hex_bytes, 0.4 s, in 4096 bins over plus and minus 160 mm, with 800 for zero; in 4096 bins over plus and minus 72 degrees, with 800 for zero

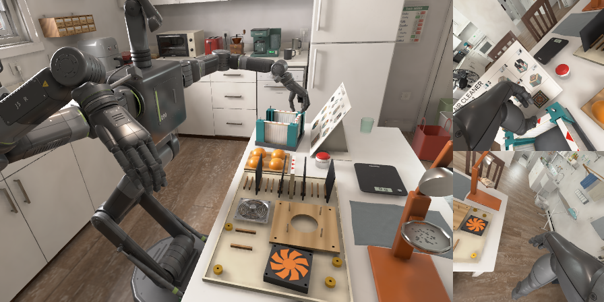R -185 292 469, 0 100 0, 78 0 -63, 96, tips 15 -12 123, 21 106 124, 4 106 125, -13 107 122, -28 104 102. L 327 495 1314, 0 100 1, -91 -1 41, 26, tips 15 -26 124, 24 -67 125, 6 -67 125, -10 -41 66, -21 -39 60. Base. Camera 1452, -3 47 88, 100 6 0

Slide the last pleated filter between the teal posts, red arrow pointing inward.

7FC803803800800800000800800800800800800800800800800800800800800800CC972580A7FF8037ACBB9800800800800800800800800800800800800800800800800800800
